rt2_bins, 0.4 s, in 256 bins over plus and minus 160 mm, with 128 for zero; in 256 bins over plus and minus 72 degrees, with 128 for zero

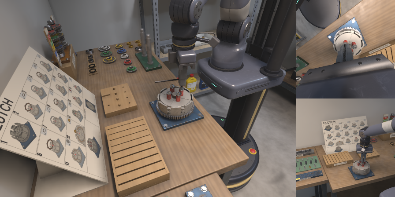R 394 186 1011, 0 0 -100, 25 97 0, 4. Base. Camera 635 631 1344, -20 -75 -63, -95 31 -8

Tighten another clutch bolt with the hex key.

0 128 128 125 129 128 129 254 128 128 128
